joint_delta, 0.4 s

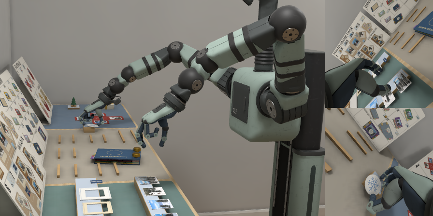R joints 128 49 18 78 17 -10 -53, 604 -444 21, 5 0 -100, 100 0 5, 31, tips 12 9 91, 13 69 92, 5 36 62, -9 34 55. L joints 163 33 19 124 34 -1 -17, 482 239 136, 1 -1 -100, -100 1 -1, 38, tips 13 -14 104, 19 -64 105, 5 -64 105, -8 -34 56. Torso joints 607. Base. Camera 728 1394 469, -22 -96 -19, -97 22 3

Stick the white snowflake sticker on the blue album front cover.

R487497501474493482498501t501500500i499500500m500500500r500500500 L500500500500500500500501t500500500i500500500m500500500r500500499 B500500500
